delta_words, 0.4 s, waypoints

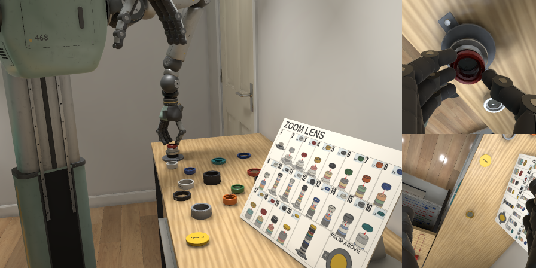R -112 15 922, 0 100 0, 77 0 64, 126, tips 0 -75 145, 23 74 147, 0 74 147, -23 74 147. L -137 432 1650, -2 100 1, 88 3 -47, 29, tips 0 24 145, 23 -22 147, 0 -23 147, -23 -22 147. Base. Camera 1363, -1 24 97, 100 5 0

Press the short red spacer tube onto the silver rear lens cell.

R left 1 L right 1 down 8 near 1 close 19t500491497i500505499m500505498r500505498 B500500500
